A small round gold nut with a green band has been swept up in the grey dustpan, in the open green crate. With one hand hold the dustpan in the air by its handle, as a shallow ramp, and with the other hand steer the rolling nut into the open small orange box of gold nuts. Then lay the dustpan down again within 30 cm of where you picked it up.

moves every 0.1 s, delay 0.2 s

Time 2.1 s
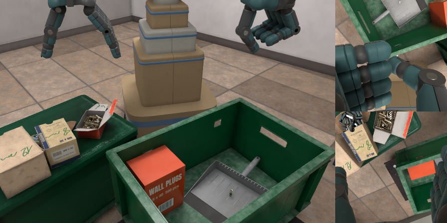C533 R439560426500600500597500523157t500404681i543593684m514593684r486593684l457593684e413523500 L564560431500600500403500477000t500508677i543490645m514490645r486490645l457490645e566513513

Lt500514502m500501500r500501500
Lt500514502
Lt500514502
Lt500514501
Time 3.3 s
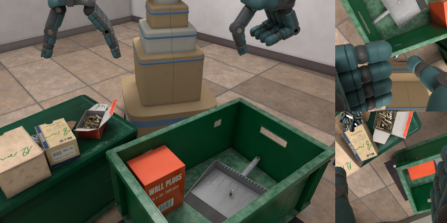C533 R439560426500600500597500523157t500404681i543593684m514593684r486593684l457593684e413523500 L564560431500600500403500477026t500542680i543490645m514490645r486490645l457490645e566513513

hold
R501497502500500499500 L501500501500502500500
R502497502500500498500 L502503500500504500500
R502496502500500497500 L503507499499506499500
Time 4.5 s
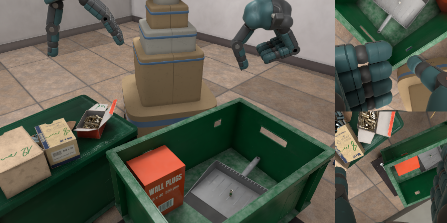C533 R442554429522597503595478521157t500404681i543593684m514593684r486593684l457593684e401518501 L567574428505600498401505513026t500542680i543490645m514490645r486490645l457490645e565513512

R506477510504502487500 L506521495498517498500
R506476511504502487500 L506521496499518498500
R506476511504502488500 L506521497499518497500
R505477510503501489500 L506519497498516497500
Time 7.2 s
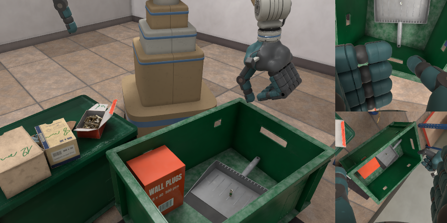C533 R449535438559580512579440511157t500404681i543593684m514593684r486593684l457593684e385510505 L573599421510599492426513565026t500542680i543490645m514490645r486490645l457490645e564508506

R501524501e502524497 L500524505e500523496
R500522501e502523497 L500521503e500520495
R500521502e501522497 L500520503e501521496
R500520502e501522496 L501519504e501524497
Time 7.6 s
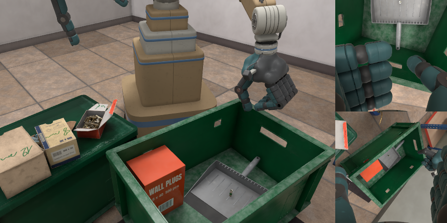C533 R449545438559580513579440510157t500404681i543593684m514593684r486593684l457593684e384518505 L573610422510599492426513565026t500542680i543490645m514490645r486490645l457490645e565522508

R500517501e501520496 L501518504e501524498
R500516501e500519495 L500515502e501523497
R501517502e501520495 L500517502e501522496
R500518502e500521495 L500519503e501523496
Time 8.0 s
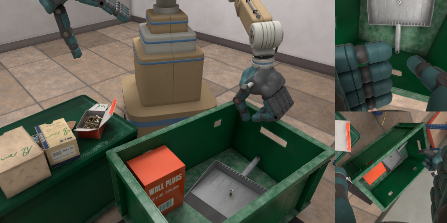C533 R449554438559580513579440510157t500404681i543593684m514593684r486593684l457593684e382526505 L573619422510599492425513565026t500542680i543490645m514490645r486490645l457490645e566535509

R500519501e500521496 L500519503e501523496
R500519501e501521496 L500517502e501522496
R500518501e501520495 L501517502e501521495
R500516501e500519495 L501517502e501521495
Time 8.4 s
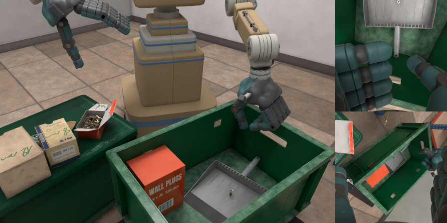C533 R449563438559580513579440510157t500404681i543593684m514593684r486593684l457593684e380533505 L573628422510599492425513565026t500542680i543490645m514490645r486490645l457490645e566548510

R501516501e500519495 L500517502e501522496
R500516501e499519495 L500517502e501522496
R500518502e499519496 L500518502e501522495
R500517502e499518496 L500516501e501522495
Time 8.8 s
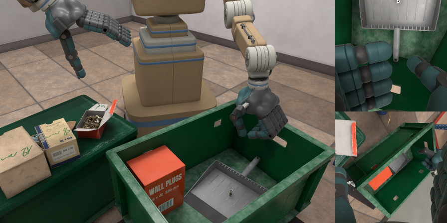C533 R449571438559580513579440510157t500404681i543593684m514593684r486593684l457593684e378540504 L573636422510599492425513565026t500542680i543490645m514490645r486490645l457490645e567560511

R500517501e499518495 L500516501e501523495
R500517501e499519495 L500518501e501523495
R500517501e499518495 L500518502e501523496
R500516501e498517496 L500516501e501523496
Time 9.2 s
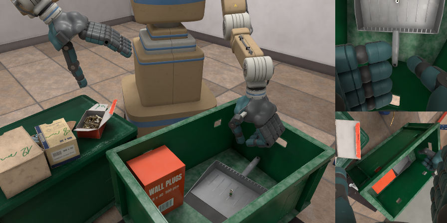C533 R449580438559580513579440510157t500404681i543593684m514593684r486593684l457593684e375545504 L573644422510599491425513565026t500542680i543490645m514490645r486490645l457490645e567572511

R500517501e498517496 L500516500e502523495
R500517501e498517496 L500517500e502524495
R500515501e497514495 L501515500e502525496
R500510502e495509495 L501510500e502525496
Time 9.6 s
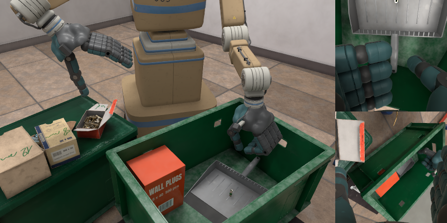C533 R449588438559580513579440510157t500404681i543593684m514593684r486593684l457593684e372550503 L573653422510599492425513565026t500542680i543490645m514490645r486490645l457490645e568584511

R500505501e498507496 L500505500e501516496
L500500500
R500498502499500500500 L500497500499500500500
R500499502 L500499501
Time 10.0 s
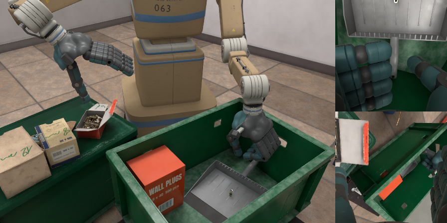C533 R449593438559580513579440510157t500404681i543593684m514593684r486593684l457593684e369549502 L573657422510599491425514565026t500542680i543490645m514490645r486490645l457490645e568592511

hold
hold
L502503502501500500500
L504507503501501499500
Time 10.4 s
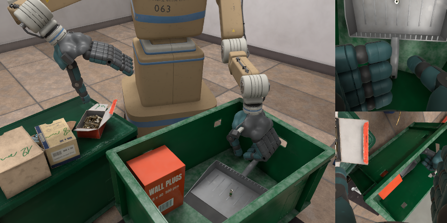C533 R449592438559580512579440511157t500404681i543593684m514593684r486593684l457593684e369549503 L573657421510599491425514565026t500542680i543490645m514490645r486490645l457490645e568592511

L507513503502501498500
L508519504503501498500
L510523504503501497500
L511524505503501497500
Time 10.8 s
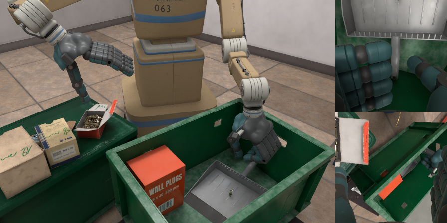C533 R449592438559580512579440511157t500404681i543593684m514593684r486593684l457593684e369549503 L576662422512599493426514566026t500542680i543490645m514490645r486490645l457490645e569591509

L511522505502501498500
L510519505501501498500
L507516505
L505513505
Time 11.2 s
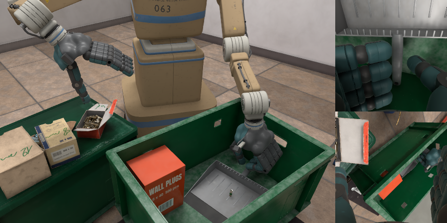C533 R449593438559580512579440511157t500404681i543593684m514593684r486593684l457593684e369549503 L580672424516599498428513568026t500542680i543490645m514490645r486490645l457490645e569588506

L505511504
L504508503
L502505503
L501502503
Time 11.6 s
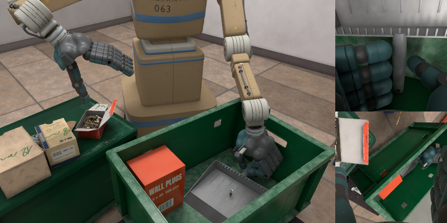C533 R449593438559580512579440511157t500404681i543593684m514593684r486593684l457593684e369549503 L583679425517599498428514568026t500542680i543490645m514490645r486490645l457490645e570587506

hold
hold
L500498502
hold
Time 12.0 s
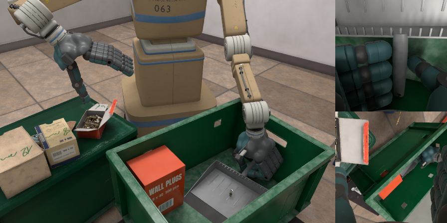C533 R449593438559580512579440511157t500404681i543593684m514593684r486593684l457593684e369549503 L583680425517599498428514568026t500542680i543490645m514490645r486490645l457490645e570587506

Lt500489500
Lt500488501
Lt500480495
Lt500480494
Lt500480494
Lt500481493
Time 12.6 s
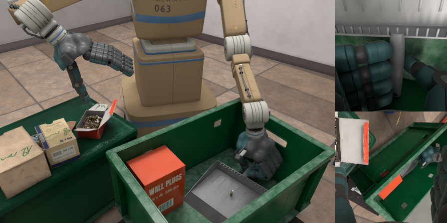C533 R449593438559580512579440511157t500404681i543593684m514593684r486593684l457593684e369549503 L583681425517599498428514568015t500531679i543490646m514490646r486490646l457490646e570587506

Lt500481493
Li500502499
Lr500502499l500502499
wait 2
L500496502
L500494502
L500491501
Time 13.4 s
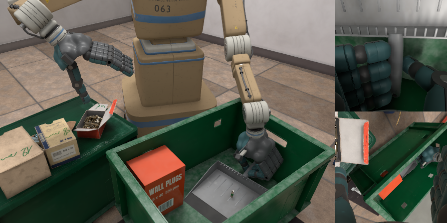C533 R449593438559580512579440511157t500404681i543593684m514593684r486593684l457593684e369549503 L583680425516599498428514568014t500529679i543489646m514489646r486489646l457489646e570588506

L500488501
L500487501
L500489501
L500489500
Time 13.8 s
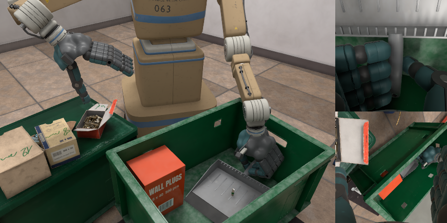C533 R449593438559580512579440511157t500404681i543593684m514593684r486593684l457593684e369549503 L583677425517599498428514568014t500529679i543489646m514489646r486489646l457489646e570589507

L500491501
hold
hold
hold
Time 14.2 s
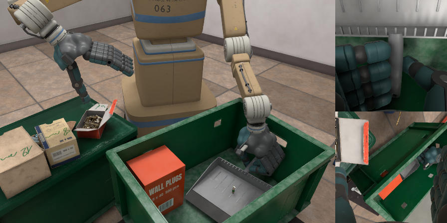C533 R449593438559580512579440511157t500404681i543593684m514593684r486593684l457593684e369549503 L583675425517598498428514568014t500529679i543489646m514489646r486489646l457489646e570589508

hold
hold
L499497500499500502500
hold
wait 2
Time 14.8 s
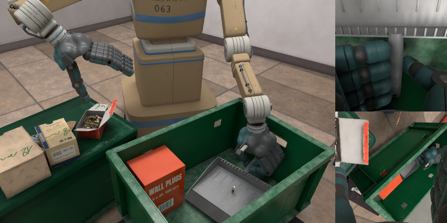C533 R449593438559580512579440511157t500404681i543593684m514593684r486593684l457593684e369549503 L583675425517599498428513568014t500529679i543489646m514489646r486489646l457489646e570589507

L499496501498501501500
L499493501
L498489501499502502500
L497485500499503502500
L496479501498504502500
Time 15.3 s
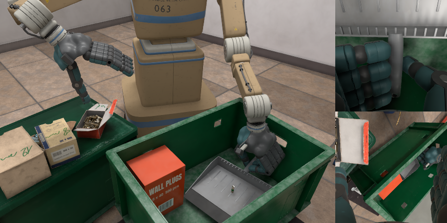C533 R449593438559580512579440511157t500404681i543593684m514593684r486593684l457593684e369549503 L583673425516599497429514569014t500529679i543489646m514489646r486489645l457489645e570590509

L496474501498504502500
L497471501499503502500
L497471501500503502500
L498473500
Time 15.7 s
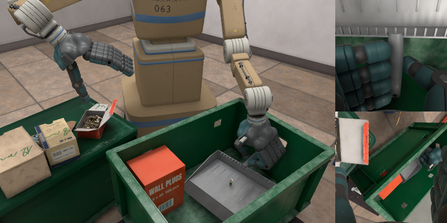C533 R449593438559580512579440511157t500404681i543593684m514593684r486593684l457593684e369549503 L581665425514599495433514573014t500529679i543489645m514489645r486489645l457489645e571593512

L499477500
L500483500
L501488501
L501493501499500501500
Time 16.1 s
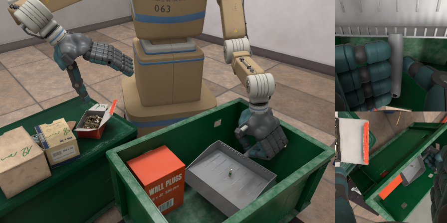C533 R449593438559580512579440511157t500404681i543593684m514593684r486593684l457593684e369549503 L580655425514599495434513574014t500529679i543489645m514489645r486489645l457489645e571592512

hold
hold
R499497502
R499494502e505506498 L500493500e500492495
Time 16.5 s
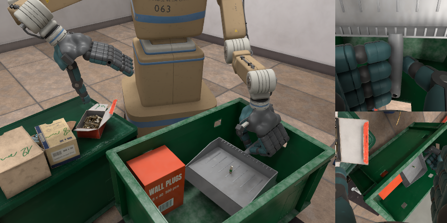C533 R449593438559580512579440511157t500404681i543593684m514593684r486593684l457593684e369549503 L580653425514599495434513574014t500529679i543489645m514489645r486489645l457489645e572592512

R500488501e506504498 L500486499e500484496
R500481501499500500500e509502498 L500479499e499477496
R500477501e510500498 L500476500e499472497
R500473502e510497497 L500473501498500501500e499470498
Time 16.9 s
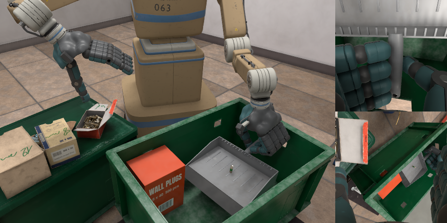C533 R449589438559580512579440511157t500404681i543593684m514593684r486593684l457593684e370547503 L580649424514599495434513574014t500529679i543489645m514489645r486489645l457489645e571587511

R500471502e511494497 L500470501e499469498
R500472501e511494497 L500472501e499467497
R500475501e512496497 L500476501e499467496
R500477501e512495497 L500476501e499468496
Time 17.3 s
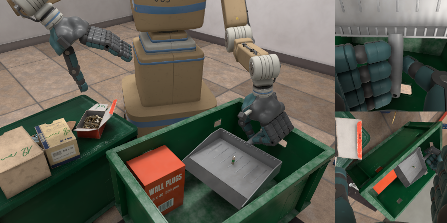C533 R449578438559580511579440511157t500404681i543593684m514593684r486593684l457593684e372541503 L580638424514599494434514574014t500529679i543489645m514489645r486489645l457489645e571575512

R500478502500500500500e512495497 L500477502e499468496
R500476501e512492497 L500476501e499467496
R500476501e512492497 L500476502e499467496
R501475501e512490497 L500474502e499466496
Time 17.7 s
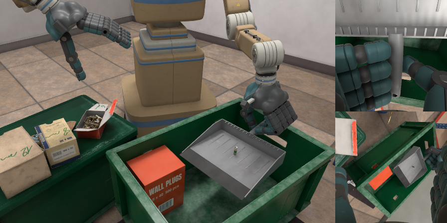C533 R449569438559580512579440511157t500404681i543593684m514593684r486593684l457593684e375536504 L580629424514599494434514574014t500529679i543489645m514489645r486489645l457489645e570562512

R501477502e512490497 L500476502e499465496
R500476501e512489497 L500476501e499465495
R500476501e512488496 L500476502e499465495
R501476501e512488496 L500476502499500502500e499464495
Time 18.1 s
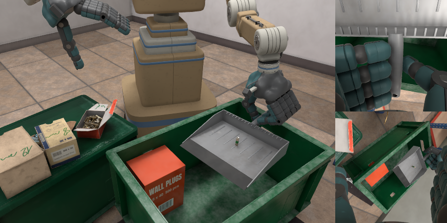C533 R449559438560580512579439511157t500404681i543593684m514593684r486593684l457593684e378529504 L580619424514599494434514574014t500529679i543489645m514489645r486489645l457489645e570549512

R501478502e512488497 L500478503e499464494
R500482502e512489497 L501481503e498463494
R500486501e512492497 L500485502499500501500e497467493
R500492501501500500500 L500491503e498479493
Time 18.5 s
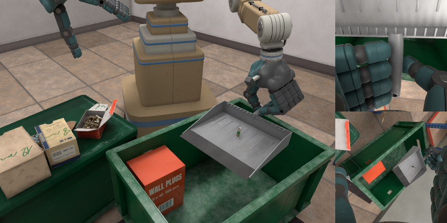C533 R449550438559580512579440511157t500404681i543593684m514593684r486593684l457593684e381522505 L580610425513599495434513574014t500529679i543489645m514489645r486489645l457489645e569535511

L500496503500500501500e499491495
hold
hold
hold
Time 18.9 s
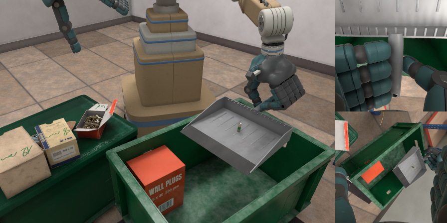C533 R449548439559579513579439510157t500404681i543593684m514593684r486593684l457593684e382521505 L580609425513599496434512574014t500529679i543489645m514489645r486489645l457489645e569531511

hold
L501497506
R500498501 L501498510499499501500
L502499515499498501500
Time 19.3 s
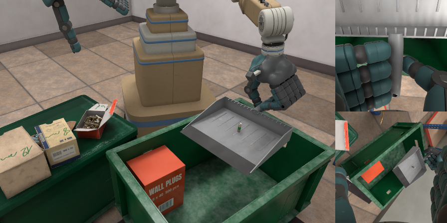C533 R449548438559579513579439511157t500404681i543593684m514593684r486593684l457593684e382520505 L580608425513599495434512574014t500529679i543489645m514489645r486489645l457489645e569532512

L502499519499497501500
L503500527499495501500
L503500533499494501500
L504501540500493501500
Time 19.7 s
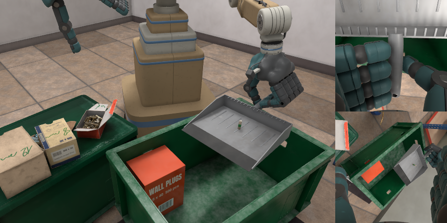C533 R449548438559579513579439511157t500404681i543593684m514593684r486593684l457593684e382520505 L581609432513599495431513572014t500529679i543489645m514489645r486489645l457489645e570541520

L505502543500493501500
L505503548500492501500
L506503549500492501500
L506503548501492501500
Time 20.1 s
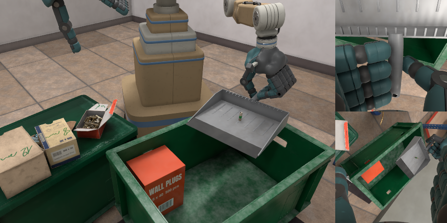C533 R449548438560579513579439511157t500404681i543593684m514593684r486593684l457593684e382521505 L583610449514599496424513564014t500529679i543489645m514489645r486489645l457489645e569554537

L505503546501492501500
L505504542500492501500
L504505536500494500500
L504506531500495500500
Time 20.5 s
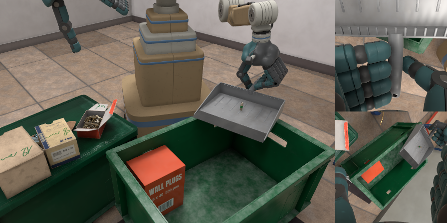C533 R449548438560579513579439511157t500404681i543593684m514593684r486593684l457593684e382521505 L585612469514599498417512554014t500529679i543489645m514489645r486489645l457489645e567562554

L503506524500496501500
L502507517500497501500
L501507511500498501500
L501506506
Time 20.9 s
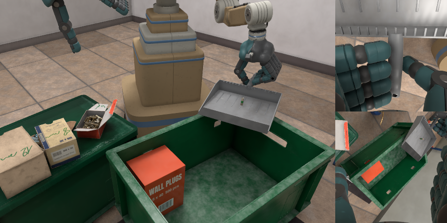C533 R449548438559579512579439511157t500404681i543593684m514593684r486593684l457593684e382521504 L586615481514599499413513548014t500529679i543489645m514489645r486489645l457489645e566565564

L501505502
L500505501
L500503501
L500501500
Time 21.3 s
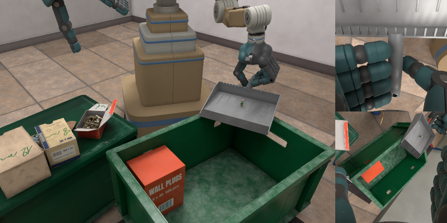C533 R449548438559579512579439511157t500404681i543593684m514593684r486593684l457593684e382521504 L586619483514599500413512547014t500529679i543489645m514489645r486489645l457489645e566565565

L500500500
hold
hold
Lt500507500i500499500m500499500r500499500l500499500
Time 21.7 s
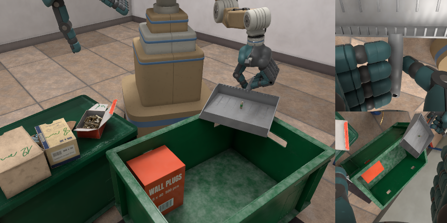C533 R449548438559579512579439511157t500404681i543593684m514593684r486593684l457593684e382521504 L586620483514599500413512547014t500529679i543489645m514489645r486489645l457489645e566565565

Lt500513500i500499500m500499500r500499500l500499500
Lt500513500i500501500m500501500r500501500l500501500
Lt500514500l500501500
L501500501500500499500i500501500m500501500r500501500
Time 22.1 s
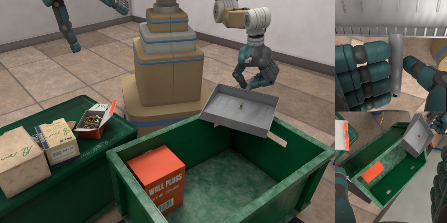C533 R449548438559579512579439511157t500404681i543593684m514593684r486593684l457593684e382521504 L586620483514599500413512547022t500537679i543489645m514489645r486489645l457489645e566565565

Lt500505500
L500499501t500501500
hold
hold
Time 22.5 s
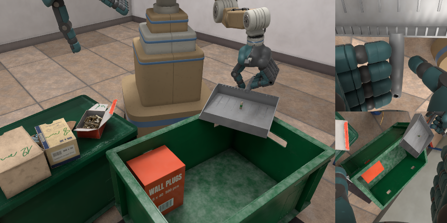C533 R449548438559579512579439511157t500404681i543593684m514593684r486593684l457593684e382521504 L586620483514599500413513547029t500545679i543490645m514490645r486490645l457490645e565565565

L500494501
L500487502
L502479504498502500500t500500501
L504475508496504499500
L506473513493507498500
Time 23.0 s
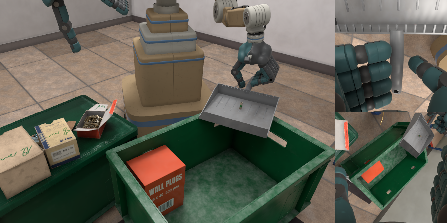C533 R449548438559579512579439511157t500404681i543593684m514593684r486593684l457593684e382521504 L587615484515599498413514548029t500544679i543490645m514490645r486490645l457490645e566565566

L507473516490510498500
L508475518489511498500t500500501
L508479517490511497500
L506485513493508498500
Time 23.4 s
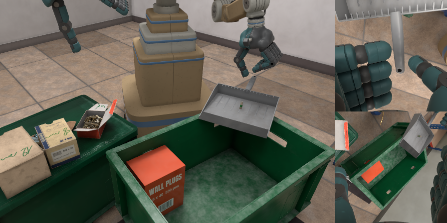C533 R449547439560579513579439511157t500404681i543593684m514593684r486593684l457593684e382521504 L589604490516597483421523556029t500545680i543490645m514490645r486490645l457490645e566567579

L504490508495505499500
L502494504
hold
hold
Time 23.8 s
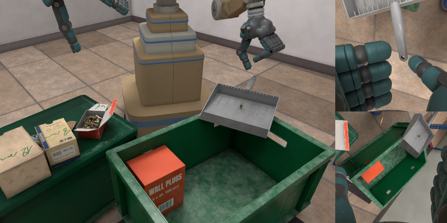C533 R449548438559579512579439511157t500404681i543593684m514593684r486593684l457593684e383521504 L591600494517595474426530561029t500545681i543490645m514490645r486490645l457490645e567567587

hold
L501499501
Li500500501m500500501r500500501l500500501
Lt500486503i500501512m500501512r500501512l500501512
Lt500459504i500498532m500498532r500498532l500498532
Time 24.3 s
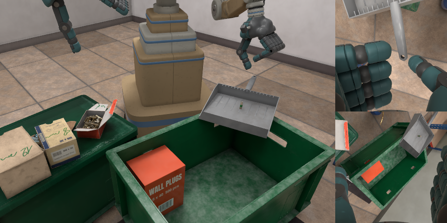C533 R449548438559579512579439511157t500404681i543593684m514593684r486593684l457593684e383521504 L591600494517595474426530561029t500545681i543490645m514490645r486490645l457490645e567567587

Lt500433496i500497543m500497543r500497543l500497543
Lt500417478i500497536m500497536r500497536l500497536
Lt500437478i500498520m500498520r500498520l500498520
Lt500456479
